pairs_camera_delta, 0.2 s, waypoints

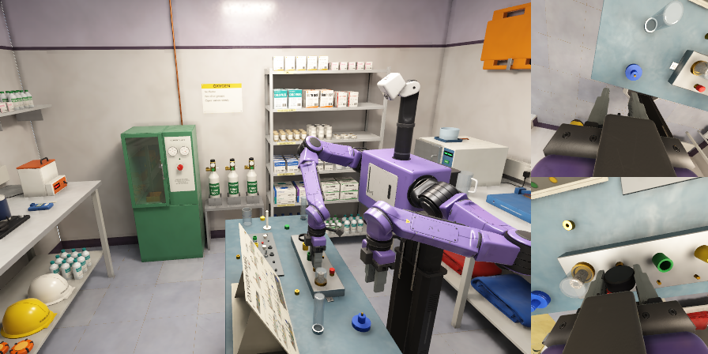R 198 333 1243, 1 95 32, -12 -31 94, 49. L 318 309 916, 2 95 32, -23 -30 92, 36. Base. Camera 792, -1 -95 -32

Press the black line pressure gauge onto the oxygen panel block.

R: position x=+1 y=+0 z=-1 grip=+15 | L: position x=-7 y=-46 z=-12 rotation rx=+0.1 ry=+0.0 rz=+0.0 | base forward=+0 left=+0 turn_left=+0.0
